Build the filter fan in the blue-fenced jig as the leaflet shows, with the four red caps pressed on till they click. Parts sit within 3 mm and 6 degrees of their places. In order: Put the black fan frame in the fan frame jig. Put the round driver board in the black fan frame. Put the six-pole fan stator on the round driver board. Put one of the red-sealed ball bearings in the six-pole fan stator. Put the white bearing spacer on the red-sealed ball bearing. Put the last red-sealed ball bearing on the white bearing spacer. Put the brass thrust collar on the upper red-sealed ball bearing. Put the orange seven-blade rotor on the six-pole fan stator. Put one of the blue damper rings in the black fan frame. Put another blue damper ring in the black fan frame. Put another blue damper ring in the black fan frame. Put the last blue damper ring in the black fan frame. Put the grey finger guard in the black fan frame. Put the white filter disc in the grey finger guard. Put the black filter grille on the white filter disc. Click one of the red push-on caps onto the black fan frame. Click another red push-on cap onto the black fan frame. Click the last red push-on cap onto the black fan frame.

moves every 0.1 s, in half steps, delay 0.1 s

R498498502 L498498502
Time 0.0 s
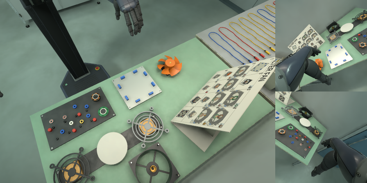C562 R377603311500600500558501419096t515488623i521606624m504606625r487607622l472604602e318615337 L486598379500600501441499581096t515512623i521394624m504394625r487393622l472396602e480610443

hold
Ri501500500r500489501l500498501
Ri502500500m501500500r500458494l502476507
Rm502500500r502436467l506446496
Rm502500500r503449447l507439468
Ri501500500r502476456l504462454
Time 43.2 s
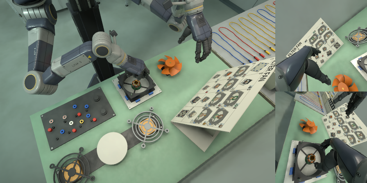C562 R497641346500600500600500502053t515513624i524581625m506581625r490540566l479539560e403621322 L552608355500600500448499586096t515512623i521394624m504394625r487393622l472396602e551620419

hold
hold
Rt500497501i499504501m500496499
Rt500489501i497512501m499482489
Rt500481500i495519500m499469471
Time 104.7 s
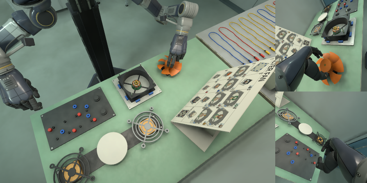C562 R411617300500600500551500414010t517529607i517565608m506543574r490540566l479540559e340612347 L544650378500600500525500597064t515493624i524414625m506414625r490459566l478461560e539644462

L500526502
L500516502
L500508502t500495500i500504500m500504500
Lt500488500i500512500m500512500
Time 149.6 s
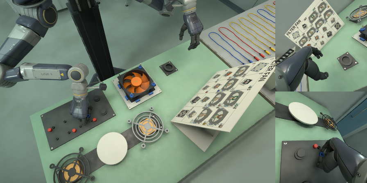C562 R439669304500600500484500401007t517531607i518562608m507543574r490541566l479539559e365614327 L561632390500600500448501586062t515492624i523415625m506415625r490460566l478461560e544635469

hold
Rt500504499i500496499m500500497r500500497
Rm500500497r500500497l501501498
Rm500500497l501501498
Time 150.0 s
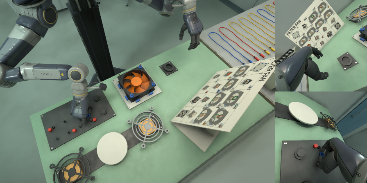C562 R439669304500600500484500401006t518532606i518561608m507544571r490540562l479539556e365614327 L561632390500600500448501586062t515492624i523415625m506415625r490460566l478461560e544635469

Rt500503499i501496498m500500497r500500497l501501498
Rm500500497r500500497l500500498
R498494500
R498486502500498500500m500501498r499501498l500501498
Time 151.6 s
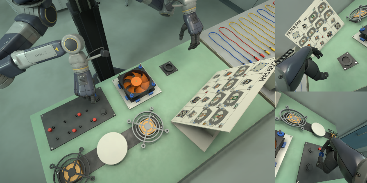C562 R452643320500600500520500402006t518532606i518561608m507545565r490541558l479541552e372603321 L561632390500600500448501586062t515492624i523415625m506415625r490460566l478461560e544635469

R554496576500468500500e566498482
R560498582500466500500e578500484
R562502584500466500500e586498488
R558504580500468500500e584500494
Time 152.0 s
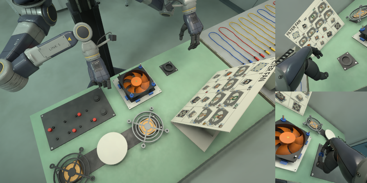C562 R465643337500600500544500410006t518532606i518561608m507545565r490541558l479541552e386602318 L561632390500600500448501586062t515492624i523415625m506415625r490460566l478461560e544635469

R548504568502476500500e574502500
R536506552502484498500e560502506
R520512532500490498500
R506514514
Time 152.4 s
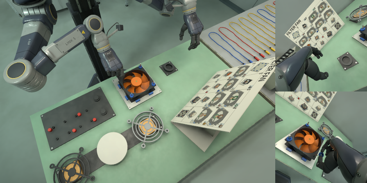C562 R475645351500600500558500419006t518532606i518561608m507545565r490541558l479541552e403601317 L561632391500600500448501586062t515492624i523415625m506415625r490460566l478461560e544635469

R500510504
hold
hold
hold
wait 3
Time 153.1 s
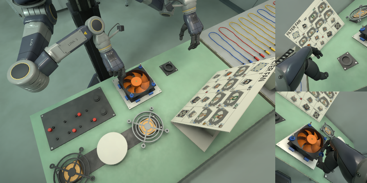C562 R476646352500600500559500419006t518532606i518561608m507545565r490541558l479541552e405603317 L561632390500600500448501586062t515492624i523415625m506415625r490460566l478461560e544635469

hold
hold
R496500500
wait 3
R498504500
R498510498
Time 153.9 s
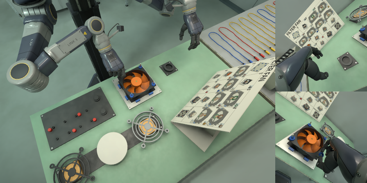C562 R475646352500600500559500419006t518532606i518561608m507545565r490541558l479541552e405603317 L561632390500600500448501586062t515492624i523415625m506415625r490460566l478461560e544635469

R496514498
R496514500
R498522502
R498530502
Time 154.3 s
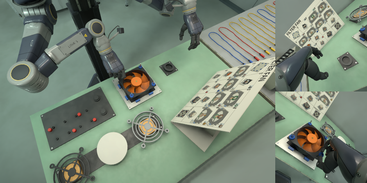C562 R475649351500600500559500419006t518532606i518561608m507545565r490541558l479541552e404604318 L561632390500600500448501586062t515492624i523415625m506415625r490460566l478461560e544635469

R498528500
R496522500t499502499m500500499r500501500
R496514502t500501500i500499500m500500499
R498504500t500499500i500501500m500500501r500499500
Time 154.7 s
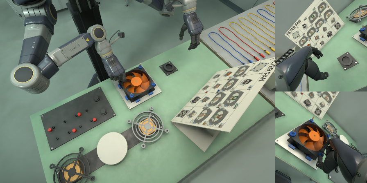C562 R475655351500600500559500419006t518532606i518561608m507545565r490541558l479541552e403608318 L561632390500600500448501586062t515492624i523415625m506415625r490460566l478461560e544635469

Rt500497500i500502500m500500501r500499500
Rt500496501i500503500
hold
Rt500499500i500502500m500500501r500500501l500499501
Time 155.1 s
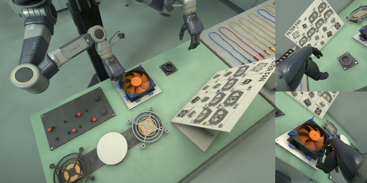C562 R475656351500600500559500419010t518529606i518563608m507545566r490541558l479541552e403608318 L561632391500600500448501586062t515492624i523415625m506415625r490460566l478461560e544635469

Ri500502500
Ri499502500l500500501
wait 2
R498484502e504486498
R498466502e504480496
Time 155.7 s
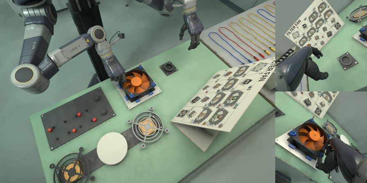C562 R475656351500600500559500419012t518528606i517566608m507545566r490541559l478541553e403608318 L561632390500600500448501586062t515492624i523415625m506415625r490460566l478461560e544635469

R498446502i500499500m500499503r500500502l500500502e506474496
R498434500m500499505r500500504l500500503e508470496
R498442500m500500505l501498505e508472498
R498460500m500500504r500500503l501498503
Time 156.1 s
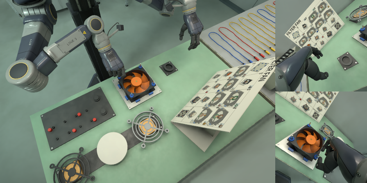C562 R476644351500600500559500419011t518528606i517565608m507544570r490541561l478541555e405602317 L561632391500600500448501586062t515492624i523415625m506415625r490460566l478461560e544635469

R498480500t499500500m500500503r500500502l501499503
R498494502r500500502
Rr500500502
Rl500500501
hold
Rt501497504i500504506m499500505
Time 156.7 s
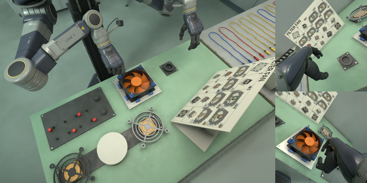C562 R475640351500600500559500419011t517528606i517565608m507544574r490541565l479539559e406600317 L561632390500600500448501586062t515492624i523415625m506415625r490460566l478461560e544635469

Rt501487514i499516515m499505523
Rt500474517i500529516m498526543
Rt499467512i506534509m498551544
R496498500t500474504i505520502m498553527
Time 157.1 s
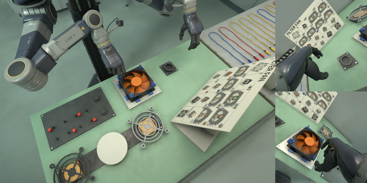C562 R475640351500600500559500419035t518516620i516582623m505548598r490541565l479539560e406600317 L561632390500600500448501586062t515492624i523415625m506415625r490460566l478461560e544635469

Rt499485500i506507500m503535508
Rt498494499i503503499m503518500
Rt498497499
Rm501505500
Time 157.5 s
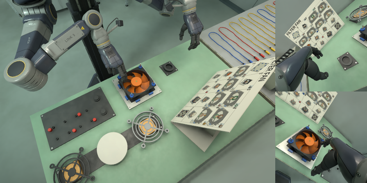C562 R475640351500600500559500419096t516489623i524604625m506603625r490541565l479539560e405600317 L561632390500600500448501586062t515492624i523415625m506415625r490460566l478461560e544635469

hold
hold
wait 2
R504496484500498500500t499513501i500488501m500492500
R512492464500496500500t499517501i500484501m500488500
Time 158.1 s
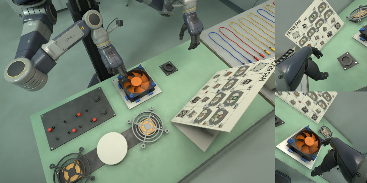C562 R476640351500600500559500419096t516488623i524605624m507606625r490541565l479539560e405600317 L561632390500600500448501586062t515492624i523415625m506415625r490460566l478461560e544635469

R520490440500494500500t500516501i500486501m500488500
R528492418500492500500t500513500i500488500m500488500e456496496
R532496404500490498500t500514500i500488500m500488500e460496500
R534496400500488498500t500513500i500489500m500488500e466502500
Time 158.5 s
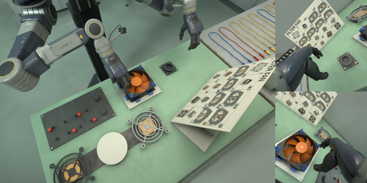C562 R480638338499600501562501422069t515506624i524588626m506593625r490541565l479539560e398599317 L561632390500600500448501586062t515492624i523415625m506415625r490460566l478461560e544635469

R534496400500486498500t500512500i500488500m500488500e482506502
R534498398498486498500t500509500i500488500m500488500e494506502
R534498398498488498500t500509500i500490500m500488500e502504500
R534500400498488498500t500502500m500489500e514506500
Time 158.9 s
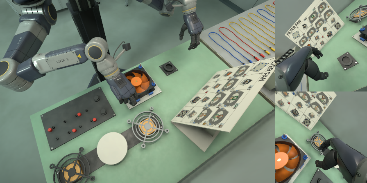C562 R489638313499600501571501429036t515522624i524570625m506575625r490541565l479539560e394600317 L561632390500600500448501586062t515492624i523415625m506415625r490460566l478461560e544635469

R536504400498486498500t500502500i500497500m500495500e524504500
R536506400500486498500m500499500e534500500
R534510404500488498500t500506499i500497499m500499499r500500499l500500498
R532516412498488498500t500501500i500499500m500499500r500500501l501500500
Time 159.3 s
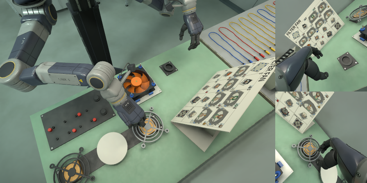C562 R497639290499600501577501437027t515525624i524566625m506568625r490541565l479539560e399600317 L561632390500600500448501586062t515492624i523415625m506415625r490460566l478461560e544635469

R526522424498490500500t501504499i500498499m500496499r500500499l500500499
R522526438498492500500t500498500i500501500m500501500r500500501l500500501
R518532452498494498500t500500501m500500501
R514536464498496498500t500499501i500502501m500501501
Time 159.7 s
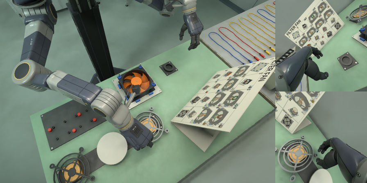C562 R503644274499600501582501442023t515528624i524565625m506566625r490541565l478539559e409602318 L561632390500600500448501586062t515492624i523415625m506415625r490460566l478461560e544635469

R508534480498496498500
R502530492
R500518498e506504502
R498506502500500500500
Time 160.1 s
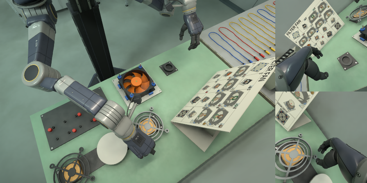C562 R505651269500600500583500444024t515527625i524566626m506567626r490541566l478539560e414606319 L561632390500600500448501586062t515492624i523415625m506415625r490460566l478461560e544635469

hold
hold
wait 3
R496516500
R496534500
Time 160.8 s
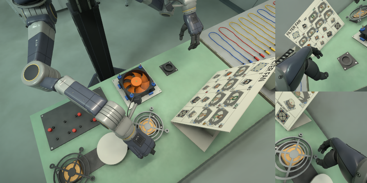C562 R505652269500600500583500444024t515527625i524566626m506567626r490541566l478539560e414605319 L561632390500600500448501586062t515492624i523415625m506415625r490460566l478461560e544635469

R498540500
R498534500
R498522502
R498508502t500505500i500495500m500495500
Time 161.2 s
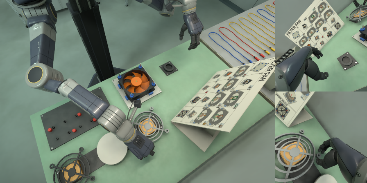C562 R505660269500600500583500444024t515527625i524566626m506567626r490541566l478539560e414609320 L561632390500600500448501586062t515492624i523415625m506415625r490460566l478461560e544635469

R496502502t500506500i500494500m500494500
R496502502t500506500i500494500m500494500
Rt500505500i500494500m500494500
Rt500501500i500497500m500497500
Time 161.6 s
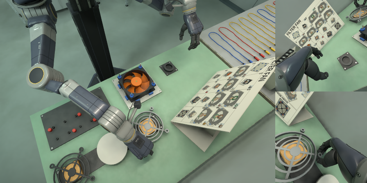C562 R505662269500600500583500444014t515532625i524561626m506561626r490541566l478539560e414610321 L561632390500600500448501586062t515492624i523415625m506415625r490460566l478461560e544635469

Rt501511496i499494498m499495497r500500499l501500499
Rt502521492i498491496m499491495r500500497l501500497
Rt502523491i498490496m499491495
Ri498490496r500500497
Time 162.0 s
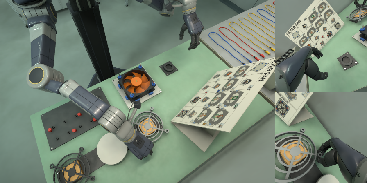C562 R505662269500600500583500444010t515534624i524559626m506559625r490541565l479539559e414610321 L561632390500600500448501586062t515492624i523415625m506415625r490460566l478461560e544635469

Rt503522491i497488495m500490495r500500497l501500497
Rt503522491
R498498500500500498500r500500497
R496494500506500496500r500500497l500500498
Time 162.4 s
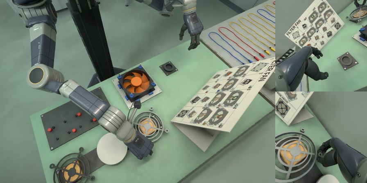C562 R505662269500600500583500444009t515535624i524559625m506559625r490540561l479539555e414610321 L561632390500600500448501586062t515492624i523415625m506415625r490460566l478461560e544635469

R496484500512500492500
R496464498516500488500
R494442498518500486500t502522491r500501498l500501498
R494422500514500490500e502464492
